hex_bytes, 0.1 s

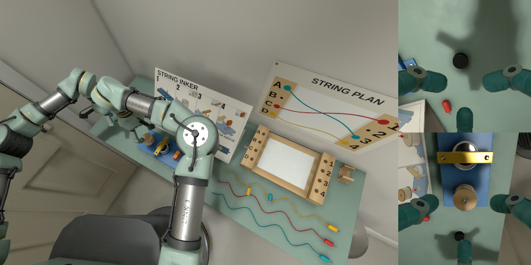R -271 614 300, 1 100 1, -87 1 -50, 62, tips 0 -39 147, 33 19 146, -34 20 146. L -433 681 405, 0 100 -1, -95 0 31, 40, tips 0 28 133, 24 -14 132, -24 -14 132. Base. Camera 793, -7 91 42, 100 8 0

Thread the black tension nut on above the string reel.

9327567ED8008008009008008008008008008008008008007F17E28E38017FD7D7B7A800800800800800800800800800800800800
